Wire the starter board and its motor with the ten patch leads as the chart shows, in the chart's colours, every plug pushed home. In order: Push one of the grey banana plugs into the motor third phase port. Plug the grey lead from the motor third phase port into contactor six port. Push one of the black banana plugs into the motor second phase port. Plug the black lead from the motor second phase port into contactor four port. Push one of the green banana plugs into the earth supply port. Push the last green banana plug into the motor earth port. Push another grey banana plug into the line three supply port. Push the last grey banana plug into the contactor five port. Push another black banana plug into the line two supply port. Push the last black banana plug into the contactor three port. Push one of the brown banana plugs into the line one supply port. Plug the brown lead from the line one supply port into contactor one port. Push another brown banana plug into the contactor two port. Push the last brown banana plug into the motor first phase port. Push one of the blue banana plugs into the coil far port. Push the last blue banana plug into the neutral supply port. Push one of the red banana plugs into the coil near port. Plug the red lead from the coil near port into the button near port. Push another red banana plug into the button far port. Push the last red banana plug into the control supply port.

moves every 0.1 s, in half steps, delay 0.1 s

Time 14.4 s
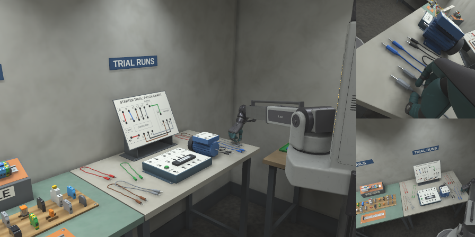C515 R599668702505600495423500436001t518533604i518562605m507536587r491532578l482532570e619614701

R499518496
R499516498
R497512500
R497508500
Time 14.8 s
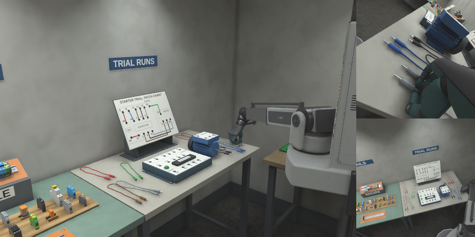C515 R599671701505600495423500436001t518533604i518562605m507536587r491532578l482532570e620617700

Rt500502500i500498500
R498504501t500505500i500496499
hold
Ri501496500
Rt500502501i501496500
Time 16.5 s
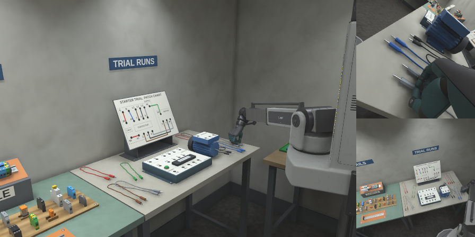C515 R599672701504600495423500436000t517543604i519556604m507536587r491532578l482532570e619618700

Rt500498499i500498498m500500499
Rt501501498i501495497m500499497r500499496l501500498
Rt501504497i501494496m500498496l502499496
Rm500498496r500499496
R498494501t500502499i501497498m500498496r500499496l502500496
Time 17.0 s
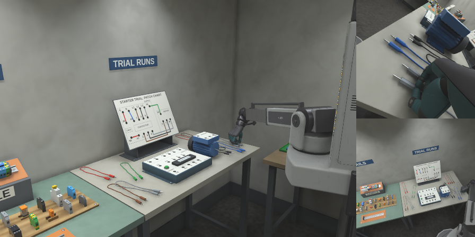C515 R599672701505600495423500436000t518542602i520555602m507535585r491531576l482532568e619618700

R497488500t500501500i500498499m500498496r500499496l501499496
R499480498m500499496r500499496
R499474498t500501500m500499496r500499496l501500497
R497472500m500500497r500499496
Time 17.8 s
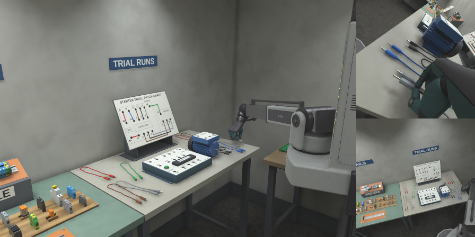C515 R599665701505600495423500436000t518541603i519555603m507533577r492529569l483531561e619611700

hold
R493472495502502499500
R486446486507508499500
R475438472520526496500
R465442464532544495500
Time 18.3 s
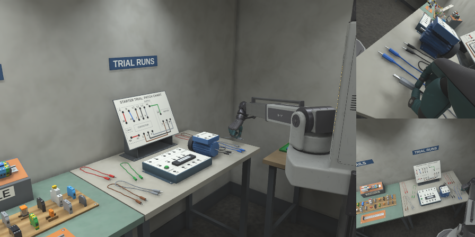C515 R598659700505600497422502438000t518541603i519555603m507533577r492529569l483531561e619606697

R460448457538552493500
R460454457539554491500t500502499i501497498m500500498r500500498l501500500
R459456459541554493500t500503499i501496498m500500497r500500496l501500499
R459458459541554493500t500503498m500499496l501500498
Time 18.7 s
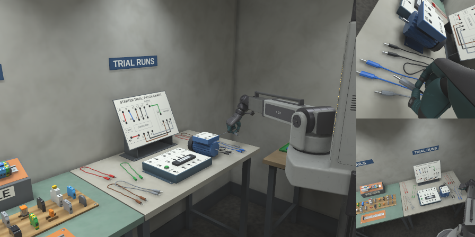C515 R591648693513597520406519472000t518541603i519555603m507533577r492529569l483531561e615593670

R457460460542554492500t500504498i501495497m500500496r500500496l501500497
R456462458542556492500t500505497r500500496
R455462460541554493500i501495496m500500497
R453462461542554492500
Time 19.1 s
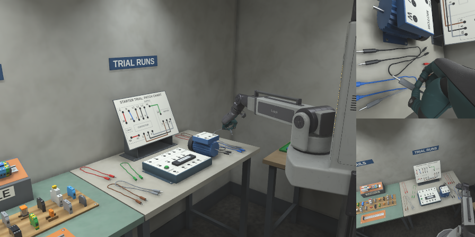C515 R583639685531587539405526518000t518542603i520554603m507533572r492529566l483531558e604587640

R453464461542554492500r499500498
R453466461542554492500
R453466461542554492500
R453466461541554490500i500495497
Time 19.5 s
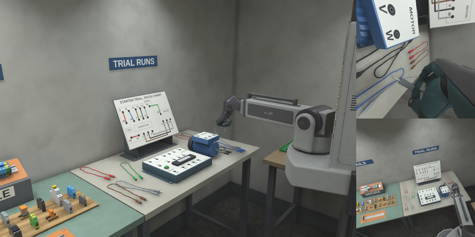C515 R575631677550574546419520556000t518542602i520554602m507533570r492529565l483531557e586587619

R450468458539552491500
R450474458537546491500
R460496466523530494500
R474518477509514495500
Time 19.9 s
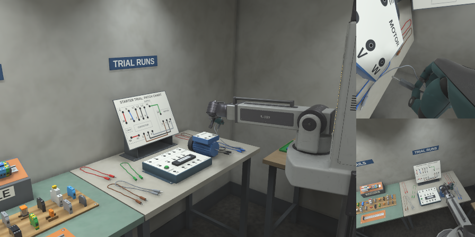C515 R565622667572556541451499587000t518542602i520554602m507532570r492529564l483531557e564591607

R488520489
hold
Rt500504498i501496497
Rt500502500i500498499
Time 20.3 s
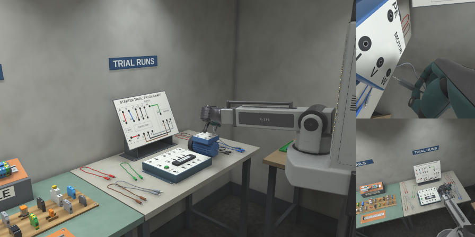C515 R562625663575553539456496590000t518542602i520554602m507532570r492529564l483531557e558595605

Rt500501500m500500503r500501500l501500502
Rm500500504r500501501l501500504
Rm500501505r500500502
Rl500500504
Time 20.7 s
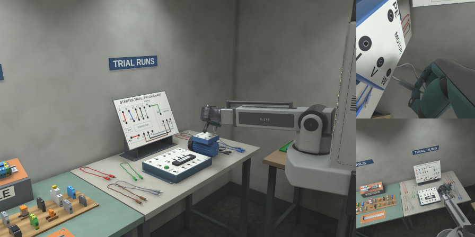C515 R562625663575553539456497590000t518542603i519555603m507532572r492530566l483531558e558594605

R498502501499502506500r499500501
R496506501499502514500m500500502
R496508501500502516500
R497508500l501501501
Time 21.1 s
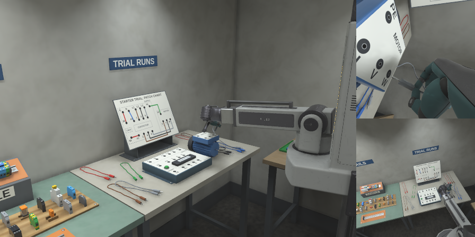C515 R561626663573557538457495590000t518542603i519555603m507533575r492529568l482530561e559594605

R498508501
R498508501
R498506501
R497506500
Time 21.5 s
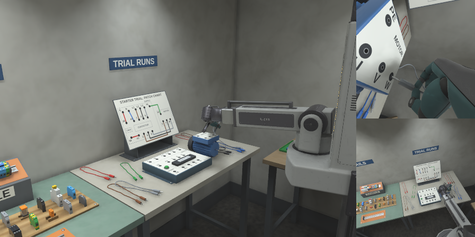C515 R561627663571559538458493590000t518542603i519555603m507533576r492530569l482531561e559595605

R494504499498500501500
R489500496495500507500
R484498493493500511500t501502499i501497498m500500499
R481500492494500512500t501503498m500500498r500500497l501500500
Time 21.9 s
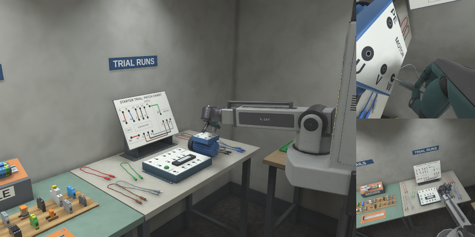C515 R560628663570561537458494590000t517542603i519555603m507533576r492530569l482531561e559594605

R481504492494500512500i501496497m500500497r500500496l501500498
R481508492493500511500t502504498i501495497m500500496l501500497
R486512496493500508500i501494496m500500496r500500496
R496512501t503504498l501500498
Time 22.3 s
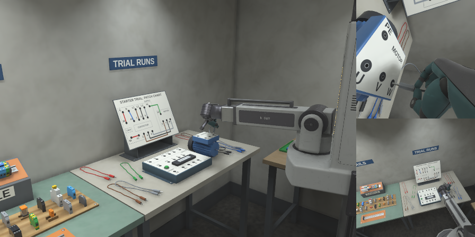C515 R557628661564569534459494591000t515542602i520555603m507533574r492530566l483531559e559591605

R501512502t503504499
R504512502m500499499r500499498
hold
R497510500
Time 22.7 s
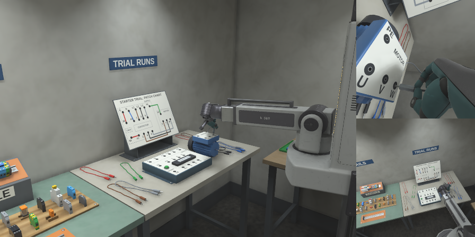C515 R556629661563570533459494591000t515543601i519555603m507533571r492529564l483531557e559591605

R494508499
hold
hold
hold
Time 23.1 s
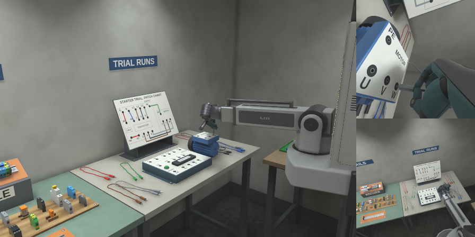C515 R556629660563570533459494591000t516543601i519555603m507532570r492529564l483531557e558592605

hold
R500510503t503507497i502490494m500500501r499501500l501500502
R501514504t504513492i503485489
R503516503500500500500l501500501
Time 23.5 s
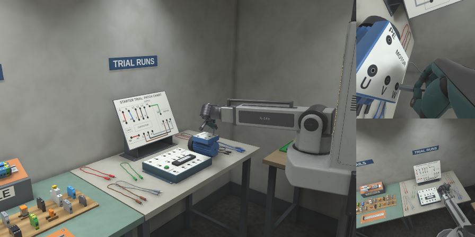C515 R556629660563570533459494591000t515544600i520554602m507532571r492529564l483531557e558592605

R501520502i503486489m500500499r500500498
R500522503
R500526503l501500500
R501528502
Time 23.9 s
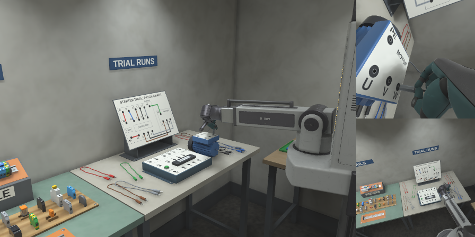C515 R556630661562570534459493591000t514545599i520553601m507532570r492529564l483530557e558593605

R501528502
hold
hold
hold
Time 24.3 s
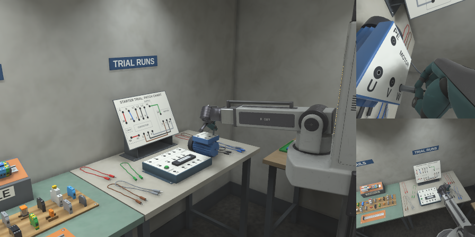C515 R555632661562571534459493591000t513545599i520553601m507532570r492529564l483530557e558594605

hold
R501506502i503487491l500501500
R500494503t506506498i502492496m500500503r499500502l500500502
R500492503t504494502i499504501m499502511r499501506l500500505
Rt502487503i498513504m499502510r500500509l500501509
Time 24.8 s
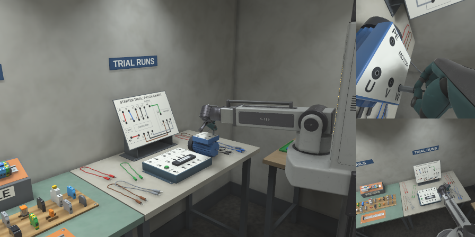C515 R555631661563571533459494591000t516544601i520553602m507532571r492529565l482531558e558593605

R501496502t501485503i497515503r500502511l500501507
Rt499486504i498511503m500501504
R498498501t500493502i499504501m500501503r499502505l500501506
R494496499t501499500m500502504
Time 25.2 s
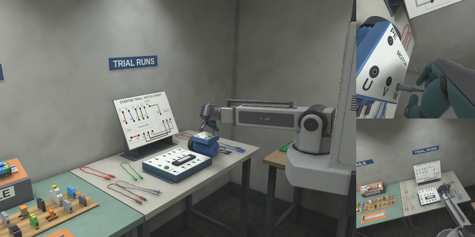C515 R555630661563570533459494591008t517528604i518567605m506534581r492531577l482531566e558593605

R492490499m500502505
R490482498i500499500
R488474494t500501500
R486468496500498500500i500498499
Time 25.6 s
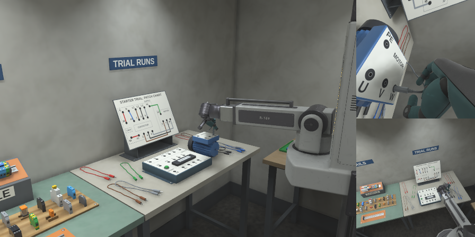C515 R554628660563570533459494591009t518528604i517567605m507536586r491532578l482532570e557591605

R498474510496492498500t500505500i501495499
R513486526489482499500
R528504534479466496500t500502499i500498499
R535522536471450495500t500506497i501493497m500499497r500499496l501500498
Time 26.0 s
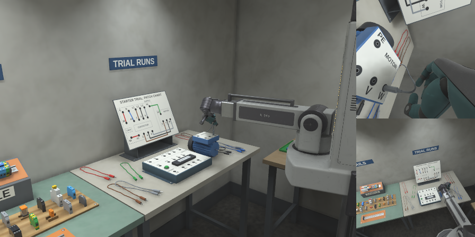C515 R555622663560572535450500586002t518532604i518563605m507536586r491532578l482532570e559585606

R536530535466444496500t500499500i500499500m500500501r500500499l500500501
R536530535466444496500t500501500i500498500m500500501
R535530536468442498500t499498502i499503502m500501502r500500501
R535530536466442496500t500500501i500503501
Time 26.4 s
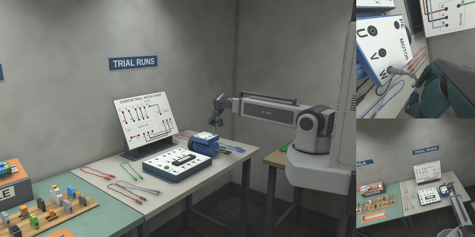C515 R561628669550578539424519562000t518533603i519560604m507536586r491532578l482532569e576583617

R535532536466442496500
R533532535466444496500i500501500
R533532535466444496500
R533532535465442495500
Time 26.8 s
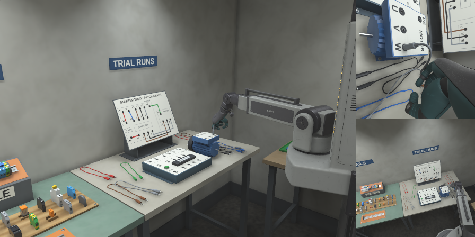C515 R569636678535587536406532513001t518533604i519563605m507536587r491532579l482532570e589583635

R533534535467442494500
R532536536467442494500
R532536536465444495500
R530536535465444495500
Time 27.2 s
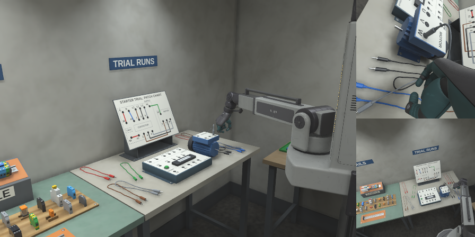C515 R577643685525593526413533464001t518533604i518563605m507536587r491532579l482532570e596586658

R530536535467442494500
R529540533465444492500
R529546533468446492500
R528550531471452493500
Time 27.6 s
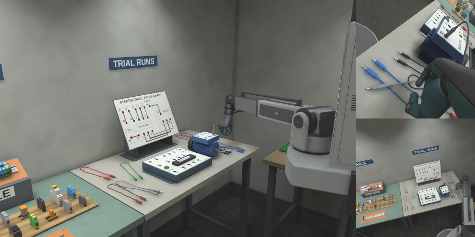C515 R583652691520597512437522425001t518533604i518563605m507536587r491532579l482532570e596595682

R522552524481468495500
R511550514492486496500
R504530505
R500510500
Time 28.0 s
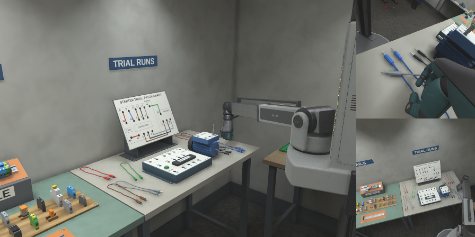C515 R587662696521598504454514412001t518533604i518563605m507536587r491532579l482532570e594607696

hold
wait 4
R499498498
hold
hold
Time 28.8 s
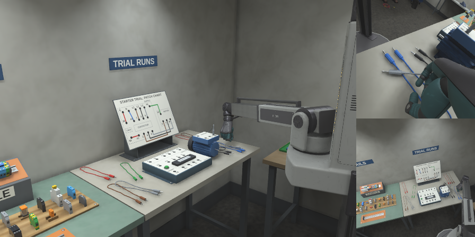C515 R588662696521598505454514412001t518533604i518563605m507536587r491532579l482532570e594608696

hold
R497486490503488503500
R496472480505472509500
R496472473510456515500
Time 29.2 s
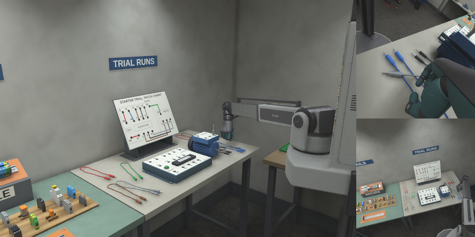C515 R587660694519598507459515410001t518533604i518563605m507536587r491532579l482532570e594606694

R497484471514446517500
R496498470513454516500
R494508474508470509500
R495508484504486505500
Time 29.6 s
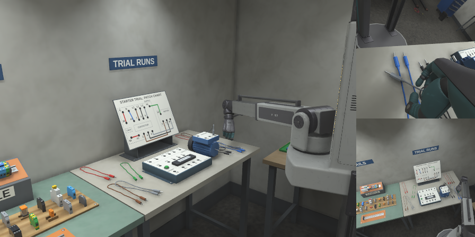C515 R586658688503598519489520403001t518533604i518563605m507536587r491532579l482532570e592601684

hold
hold
hold
R506510495
R514518489
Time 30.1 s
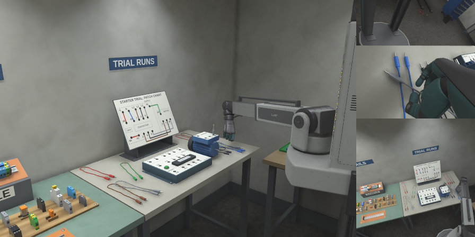C515 R586659687501598521493521402001t518533604i518563605m507536587r491532579l482532570e592602681

R516522485499498498500
R514522486
R516522487
R514520489
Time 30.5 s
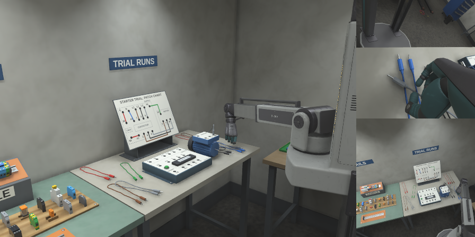C515 R589663684502598520494520402001t518533604i518563605m507536587r491532579l482532570e595606678

R509522492
R503522497
R498520501
R495516504
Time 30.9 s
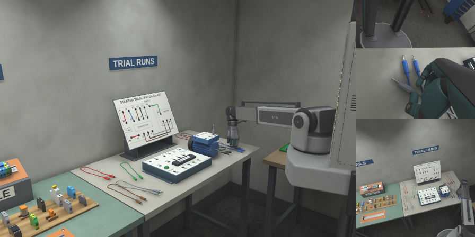C515 R592668683502598520494520402001t518533604i518563605m507536587r491532579l482532570e597610677

R495510504
R497506503
R497504500
Rt499504500i500497500
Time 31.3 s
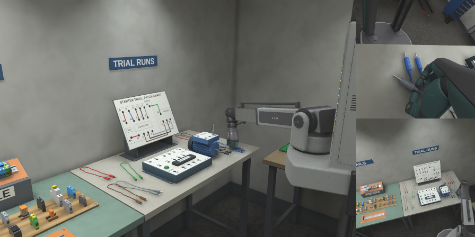C515 R591670683502598520494520402001t518533604i518563605m507536587r491532579l482532570e596612678

Rt500505500i501495499
hold
Ri500495499
Rt500501500i500496499
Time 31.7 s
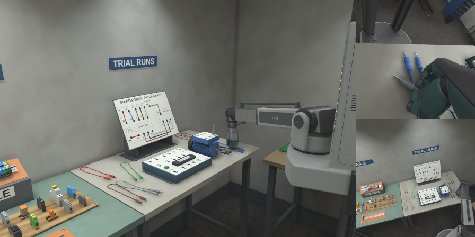C515 R591670683502598520494520402000t518538604i519559604m507536587r491532579l482532570e596612677

Rt500501500i501496499
Rt500502500i501495499
Rt500503500
Rt500503500i501495498
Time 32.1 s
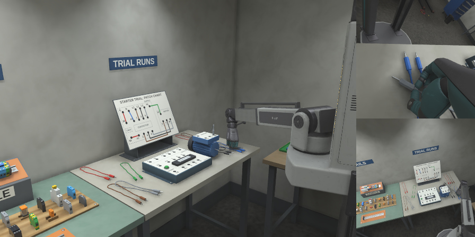C515 R591670683502598520494520402000t518539604i520555603m507536587r491532579l482532570e596612677

Rt500504499
hold
Ri500496497
Rt500500498i500497497
